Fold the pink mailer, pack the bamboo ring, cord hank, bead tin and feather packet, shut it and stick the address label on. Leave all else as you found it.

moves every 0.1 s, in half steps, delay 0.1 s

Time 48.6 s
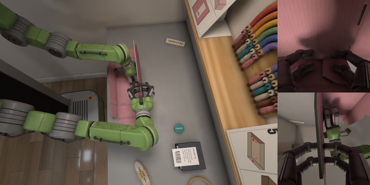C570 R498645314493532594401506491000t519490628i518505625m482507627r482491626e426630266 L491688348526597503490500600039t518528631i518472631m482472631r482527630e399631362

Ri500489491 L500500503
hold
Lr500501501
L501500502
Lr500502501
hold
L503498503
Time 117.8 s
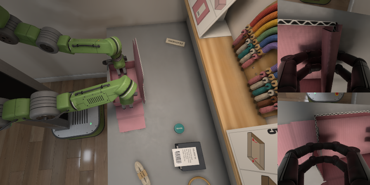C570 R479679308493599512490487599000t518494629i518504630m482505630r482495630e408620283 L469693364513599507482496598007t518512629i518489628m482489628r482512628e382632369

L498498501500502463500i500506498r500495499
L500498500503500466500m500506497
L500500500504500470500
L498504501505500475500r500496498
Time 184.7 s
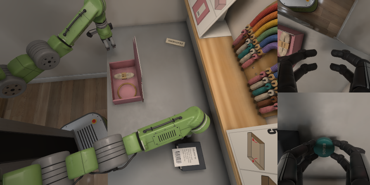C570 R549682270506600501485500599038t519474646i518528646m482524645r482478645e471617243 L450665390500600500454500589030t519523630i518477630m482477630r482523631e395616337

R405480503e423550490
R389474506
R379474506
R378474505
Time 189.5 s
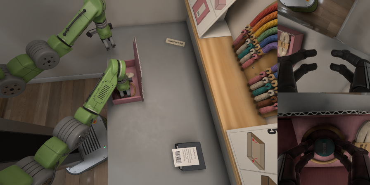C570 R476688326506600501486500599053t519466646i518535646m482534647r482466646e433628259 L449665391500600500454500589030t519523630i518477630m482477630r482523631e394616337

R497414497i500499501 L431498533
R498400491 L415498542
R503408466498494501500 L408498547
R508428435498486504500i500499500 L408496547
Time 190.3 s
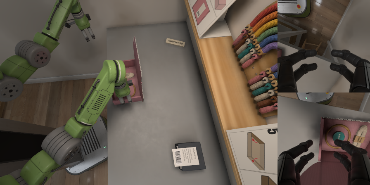C570 R478664304503600502470499595051t519466646i518534647m482534647r482466646e430622245 L416665408501600500453501588030t519523630i518477630m482477630r482523631e381619341

R517500388495478504500e480512443 L477498510
R515500392495478504500e480508446 L491498502
R511500411498482504500e483506459
R506500439497488503500e489504475
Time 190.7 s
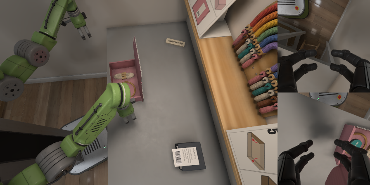C570 R481664284501600501456499590051t519466646i518534647m482534647r482466646e425624234 L412665410500600500453500588030t519523630i518477630m482477630r482523631e380619342

R504500468498494501500
hold
hold
hold
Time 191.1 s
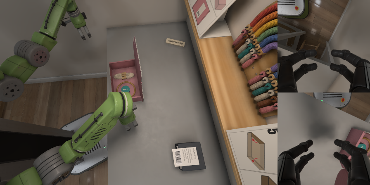C570 R482664280500600501454499589051t519466646i518534647m482534647r482466646e425625232 L412665410500600500453500588030t519523630i518477630m482477630r482523631e380619342

hold
hold
L499496496
hold
hold
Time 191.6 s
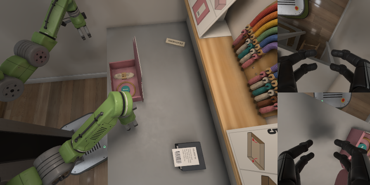C570 R482664280500600501454500589051t519466646i518534647m482534647r482466646e425625232 L412665410500600500453500588030t519523630i518477630m482477630r482523631e380619342

hold
B500502497
B500508490
B500516478
B501526466
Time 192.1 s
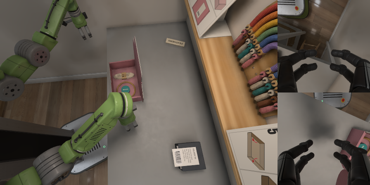C570 R481665279500600501456499590051t519466646i518534647m482534647r482466646e423625233 L416664410500600500455500589030t519523630i518477630m482477630r482523631e381619344

B502534455
R495498504 B503542446
B503548437
B504554429
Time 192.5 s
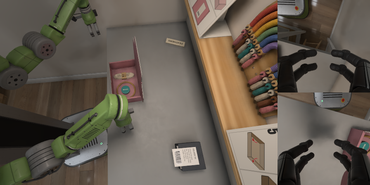C570 R477664277500600501470499595051t519466646i518534647m482534647r482466646e413625241 L432664417500600500469500595030t519523630i518477630m482477630r482523631e388619356

B504557424
B505560420
B505562418
B506562417
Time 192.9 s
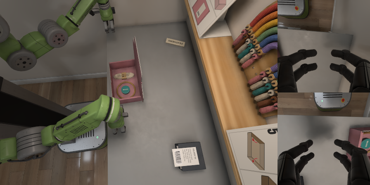C570 R470664275501600501493500600051t519466646i518534647m482534647r482466646e400625254 L458664422500600500492500600030t519523630i518477630m482477630r482523631e402619373

B505561419
B505558422
B504554428
B504549435
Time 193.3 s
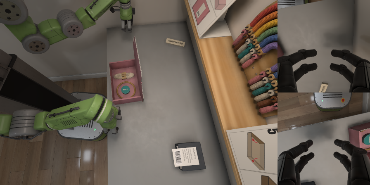C570 R464664276501600500515500599051t519466646i518534647m482534647r482466646e390625270 L485665421500600500514500599030t519523630i518477630m482477630r482523631e419619385

B502543443
B502536452
B501528463
B501519475
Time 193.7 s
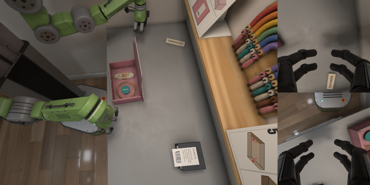C570 R460664276501600500529500596051t519466646i518534647m482534647r482466646e386625282 L502665417500600500528500596030t519523630i518477630m482477630r482523631e431619391

B500510487
hold
hold
hold
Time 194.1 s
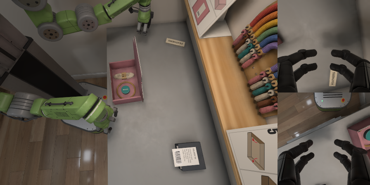C570 R459664276501600500531500595051t519466646i518534647m482534647r482466646e385625284 L504664416500600500530500595030t519523630i518477630m482477630r482523631e433619392

hold
hold
Lt499500501i500499501m500499501
Lt499507507i500493507m500493507r500507507
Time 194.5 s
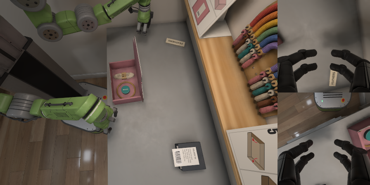C570 R459664276501600500531500595051t519466646i518534647m482534647r482466646e386625284 L504665416500600500530500595030t519523631i518477631m482477631r482523631e433619392

Lt500518513i500477515m500476515r500523515
Lt500537516i500465516m500465516r500536516
Lt500542509i500461509m500461509r500539509
hold
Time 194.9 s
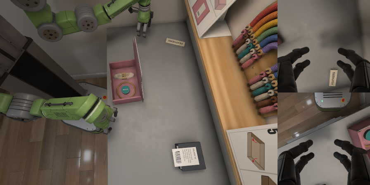C570 R459664276501600500531500595051t519466646i518534647m482534647r482466646e386625284 L504665416500600500530500595099t518558648i518443648m482443648r482557648e433619392

Lt500516499i500483499m500483499r500517499
hold
Lr500504499
L502498499t500494500i500504500m500504500r500497500
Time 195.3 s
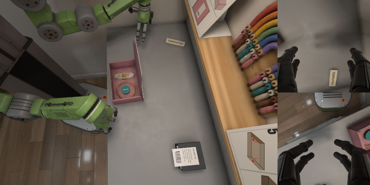C570 R459664276501600500531500595051t519466646i518534647m482534647r482466646e386625284 L504665416500600500530500595126t518574647i518426647m482426647r482574647e433619392

L516502497499500496500t500488500i500510500m500510500r500490500
L533508498498500491500t500488500i500511500m500511500r500489500
L551514498497498487500t500491499i500510499m500510499r500490499
L561516498495498485500t500494499i500510499m500510499r500490499
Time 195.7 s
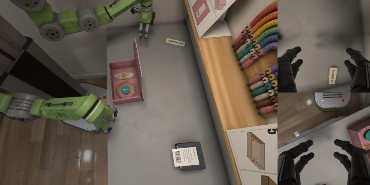C570 R459664276501600500531500595051t519466646i518534647m482534647r482466646e386625284 L511666416505600498530500595107t518561647i518438647m482438647r482562647e436620393

L567518498497498484500t500495500i500511500m500511500r500489500
L568516497496500483500t500495500i500512500m500512500r500488500
L568516497496500483500t500494500i500512500m500512500r500488500
L567516498497498481500t500493500i500512500m500512500r500488500
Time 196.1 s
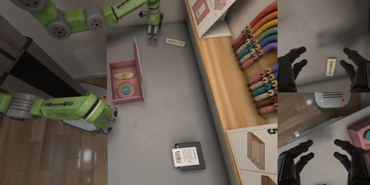C570 R459664276501600500531500595051t519466646i518534647m482534647r482466646e385625284 L526671416514599495529501596086t518554647i518452647m482452647r482549647e444621395

L567518495497498481500t500492500i500505500m500505500r500495500
L567518495496498483500t500492500i500505500m500505500r500495500
L568516497496498483500t500491500i500503500m500503500r500496500
L568516497497498481500t500502500i500502500m500502500r500498500
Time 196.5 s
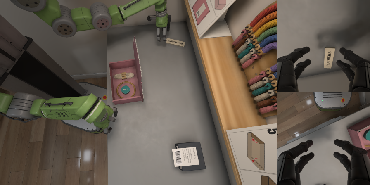C570 R459664276501600500531500595051t519466646i518534647m482534647r482466646e385625284 L540675415525597492528501596069t518544647i518459647m482459647r482541647e451621397

L568516497497498481500t500497500i500510499m500510499r500490499
L567518498496498483500t500497500i500501500m500501500r500499500
L567518498494498481500
L564516498496498483500t500499499i500499500m500499500r500501500
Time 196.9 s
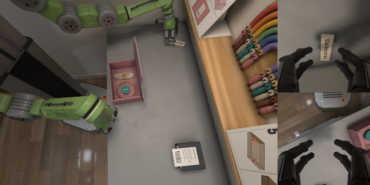C570 R459664276501600500531500595051t519466646i518534647m482534647r482466646e385625284 L555679415536593489527501596062t518541647i518463647m482463646r482537647e459619399

L548510498498498486500t500498500i500498500m500498500r500502500
L531504497499500490500i500499500m500499500r500501500
L513502497499500493500
hold
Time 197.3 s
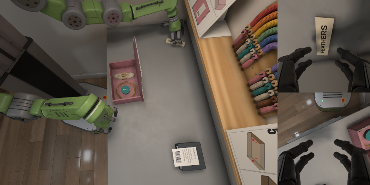C570 R459664276501600500531500595051t519466646i518534647m482534647r482466646e385625284 L563681414542590488527500596062t518539647i518461647m482461646r482539647e463617399

L497498500
hold
L497502500
L502516499500502500500
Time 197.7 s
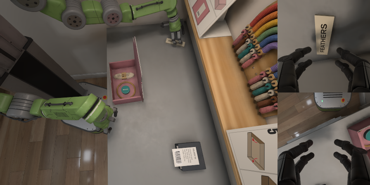C570 R459664276501600500531500595051t519466646i518534647m482534647r482466646e385625284 L563681415542590488527500596062t518539647i518461647m482461646r482539647e463617399

L504532499500504500500
L503540497500504500500
L499538498500504500500
L497520500
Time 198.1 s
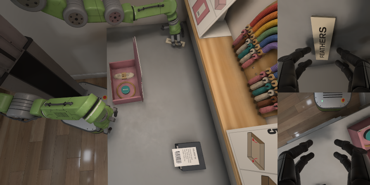C570 R459664276501600500531500595051t519466646i518534647m482534647r482466646e385625284 L564689414542590487529501596062t518539647i518461646m482461646r482539647e465616400

L494508500
hold
Lt500497500i500503500m500503500r500497500
Lt500495500i500505500m500505500r500495500
hold
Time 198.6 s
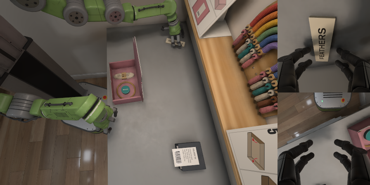C570 R459664276501600500531500595051t519466646i518534647m482534647r482466646e385625284 L564689414542590486530500595062t518538647i518461646m482463647r482537647e466616401

Lt500495500m500505500r500495500
Lt500495500m500505500r500495500
Lt500495500m500505500r500495500
Lt501495500i500500501m500505500r500495500
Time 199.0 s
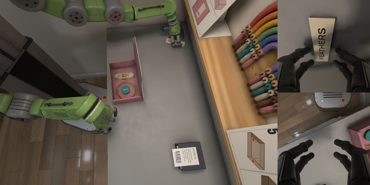C570 R459664276501600500531500595051t519466646i518534647m482534647r482466646e386625284 L564689415542590487530500595057t518535647i518462646m482469647r482531647e466616401

Lt501494500m500505500r500495500
Lm500505500r500495500
Lt500494499m500505500r500495500
Lt500494499m500505500r500495500
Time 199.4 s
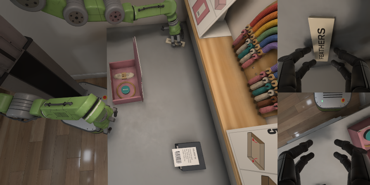C570 R459664276501600500531500595051t519466646i518534647m482534647r482466646e386625284 L564688415542590487530500595054t518531647i518461647m482474647r482526647e466616401

Lt500494500m500505500r500495500
Lt500495500m500505500r500495500
Lt500496500m500505500r500495500
Lt500495500m500505500r500495500
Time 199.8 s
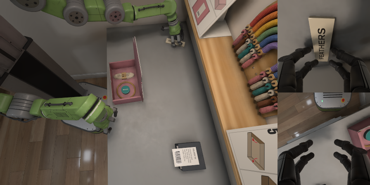C570 R459664276501600500531500595051t519466646i518534647m482534647r482466646e386625284 L564688415542590486530501595047t518525647i518461647m482480647r482520647e466616401

Lt500495500m500505500r500495500
Lt500495500m500505500r500495500
Lt500495500m500505500r500495500
Lt500495500m500505500r500495500
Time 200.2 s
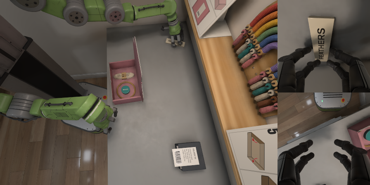C570 R459664276501600500531500595051t519466646i518534647m482534647r482466646e386625284 L564688415542590486530500595043t518520647i518461647m482486647r482514647e466616401

Lt500495500m500505500r500495500
Lt501494500m500505500r500495500
Lt501494500m500505500r500495500
Lt501494500m500505500r500495500
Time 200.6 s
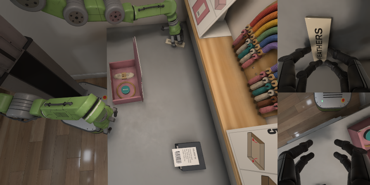C570 R459664276501600500531500595051t519466646i518534647m482534647r482466646e386625284 L564688415542590487530500595039t518516647i518461647m482491647r482509647e466616401

Lt500498500i500501500m500503500r500498500
L495510497500500500500t500494497i500510498m500507496r500493496
Lt500489495i500518497m500514492r500486492
L495508497t501486493i500524495m500518489r500481489
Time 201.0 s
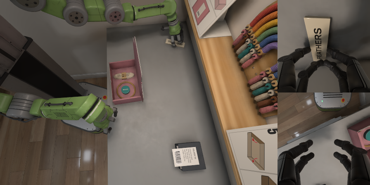C570 R459664276501600500531500595051t519466646i518534647m482534647r482466646e386625284 L564689415542590487530500595036t518513646i518461646m482494646r482506646e466616401

L496502498m500517491r500482491
L496492498i500522496m500517491
L496480498t500488495
L496466498t500490496i500519497m500514493r500485493
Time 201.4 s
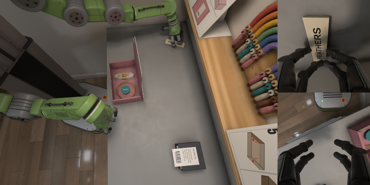C570 R460664276501600500531500595051t519466646i518534647m482534647r482466646e385625284 L564687414542590487530500595034t519512646i518462646m482495645r482505645e465617400

L496460498t500494498i500512499m500509496r500491496
L496466498t500495498i500510499m500507497r500493497
L497478500
hold
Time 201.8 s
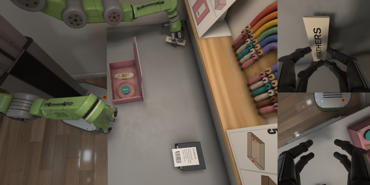C570 R459664276501600500531500595051t519466646i518534647m482534647r482466646e385625284 L564681414542590487530500595035t519513646i518462646m482494646r482506646e464616400

hold
hold
L470492499500496500500
L439484500500494500500
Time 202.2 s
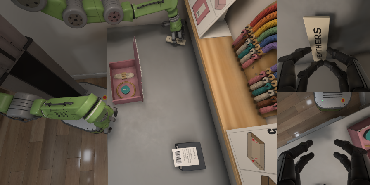C570 R460664276501600500531500595051t519466646i518534647m482534647r482466646e385625284 L562681415542590487529500596035t519513646i518462646m482494646r482506646e462618400

L408480500500490500500t500493498i501511499r500491497
L391474502500488500500t500492497i501514498m500510495r500490495
L382474501500486500500t499490496i501516498m500512494r500487494
L384474502498486501500t499489495i501518497m500514493r500486492
